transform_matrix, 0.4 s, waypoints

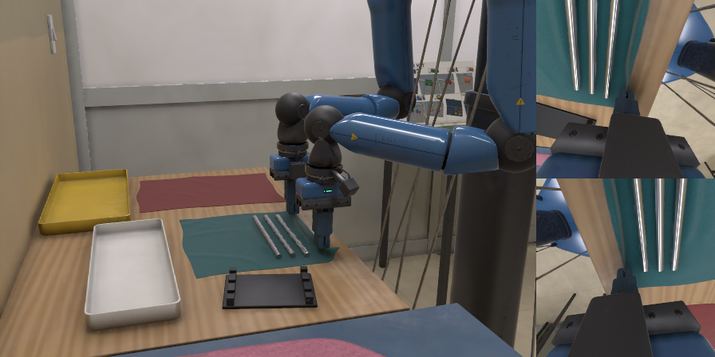R 310 -133 27, 0 0 -100, 100 -2 0, 2. L 313 68 27, 0 0 -100, -100 1 0, 2. Base. Camera 658 983 434, -24 -93 -28, -97 26 -1
right matrix: 0.018 1.000 -0.003 0.310 1.000 -0.018 0.004 -0.133 0.004 -0.003 -1.000 0.027; gripper: 0.002
left matrix: -0.013 -1.000 0.005 0.313 -1.000 0.013 -0.001 0.068 0.001 -0.005 -1.000 0.027; gripper: 0.002
base: 0.000 0.000 0.000

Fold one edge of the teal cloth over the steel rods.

right matrix: 0.018 1.000 -0.002 0.350 1.000 -0.018 0.003 -0.133 0.003 -0.002 -1.000 0.061; gripper: 0.005
left matrix: -0.013 -1.000 0.003 0.354 -1.000 0.013 0.001 0.067 -0.001 -0.003 -1.000 0.060; gripper: 0.000
